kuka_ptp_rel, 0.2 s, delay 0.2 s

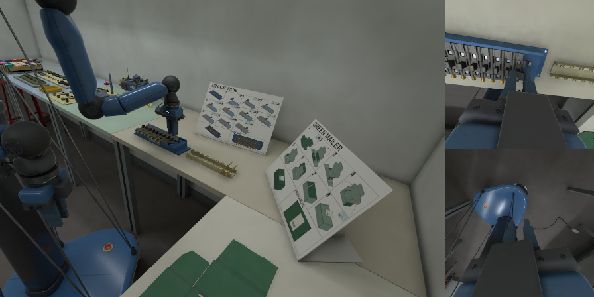R joints 2 -42 143 0 -101 -2, 183 -219 88, 0 0 -100, 0 -100 0, 18. L joints 15 0 113 0 -112 33, 417 305 87, 1 1 -100, 74 -67 0, 18. Torso joints 719. Base. Camera 515 -646 547, 14 86 -49, 99 -10 9

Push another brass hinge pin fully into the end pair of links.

R: PTP_REL {A1 -0.06, A2 -0.06, A3 0.03, A4 -0.01, A5 0.04, A6 0.06}
L: PTP_REL {A1 -5.85, A2 1.29, A3 -1.61, A4 -2.79, A5 2.59, A6 -14.15}
